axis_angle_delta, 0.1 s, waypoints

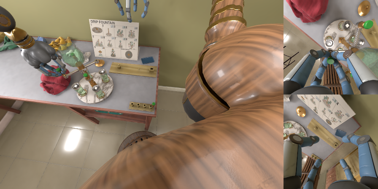R 740 -400 1267, 0 0 -100, -70 -71 0, 108, tips 0 -64 178, 64 0 179, 0 64 178, -64 0 179. L 685 133 1134, 0 -7 -100, 76 -65 5, 12, tips 0 15 178, 17 0 178, 0 -16 178, -15 0 178. Base. Camera 92 -37 1609, 39 -26 -89, -55 -83 0

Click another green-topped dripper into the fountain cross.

right position: 0.0 -0.1 0.0; rotation: -1.00 0.02 0.00 0.1; gripper: 10.8; thumb: 0.0 0.0 0.0; index: 0.0 0.0 0.0; middle: 0.0 0.0 0.0; ring: 0.0 0.0 0.0
left position: 0.0 -0.1 -1.0; rotation: -0.97 -0.24 0.05 0.9; gripper: 0.0; thumb: 0.1 -2.8 -2.0; index: -4.0 -0.2 -3.2; middle: -0.2 4.1 -3.2; ring: 4.0 0.1 -3.2
base: 0.0 0.0 0.0
